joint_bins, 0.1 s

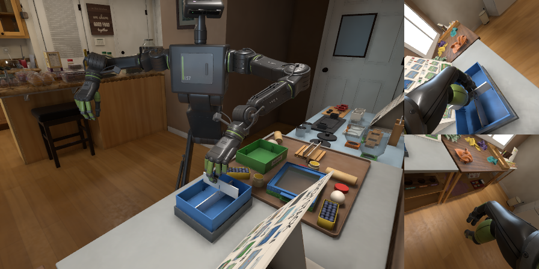R joints 57 79 -51 120 67 -73 40, 442 -346 219, -7 0 -100, 100 1 -7, 17, tips 15 31 125, 24 63 125, 6 63 125, -10 41 66, -21 39 60. L joints 83 46 -103 87 72 -31 19, 593 185 102, 9 -4 -100, -84 53 -10, 0, tips 15 -41 124, 23 -54 125, 6 -53 125, -10 -43 56, -22 -42 51. Torso joints 450. Base. Camera 1181 282 512, -89 -21 -40, -23 97 0

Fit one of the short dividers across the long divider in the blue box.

128 128 128 128 128 128 128 45 128 128 128 128 128 128 128 128 128 128 128 128 128 128 128 127 128 128 127 127 129 128 0 127 129 128 128 128 128 128 128 128 128 128 128 128 128 128 128 128 128 128
